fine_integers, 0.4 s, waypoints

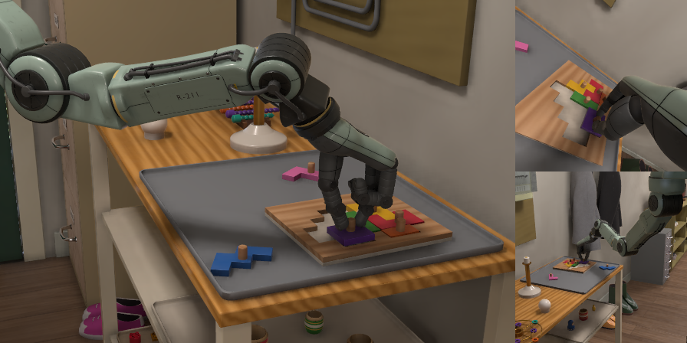R 594 -529 50, 0 0 -100, 96 -27 0, 2, tips 19 40 148, 21 70 150, 8 53 87, -13 48 77. Camera -84 -1263 478, 54 77 -34, 82 -57 1
59429,-52868,4951,25057,18919,27,192,1942,4035,14838,2143,6984,15019,842,5290,8660,-1346,4834,7742

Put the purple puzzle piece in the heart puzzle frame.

59444,-53034,4337,25047,18912,21,0,1917,4203,14872,2165,6814,14975,840,5286,8645,-1347,4834,7782
